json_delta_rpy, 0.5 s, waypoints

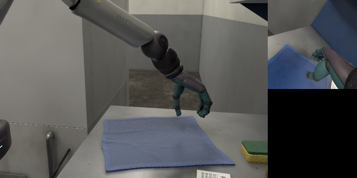R 603 373 79, 1 0 -100, 97 25 1, 50, tips 15 14 124, 21 79 125, 4 79 125, -12 80 122, -28 82 109. Camera 565 -417 375, -16 95 -28, 99 17 0

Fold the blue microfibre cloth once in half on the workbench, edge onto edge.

{"arm": {"position": {"x": 27.0, "y": -6.3, "z": -45.1}, "rotation": {"roll": 0.0, "pitch": -0.4, "yaw": 1.5}, "thumb": {"thumb_x": 0.1, "thumb_y": -0.3, "thumb_z": 0.0}, "index": {"index_x": 0.0, "index_y": -0.2, "index_z": -0.2}, "middle": {"middle_x": 0.0, "middle_y": 0.1, "middle_z": -0.1}, "ring": {"ring_x": 0.0, "ring_y": -0.2, "ring_z": 0.0}, "little": {"little_x": 0.2, "little_y": 0.0, "little_z": -0.7}}}
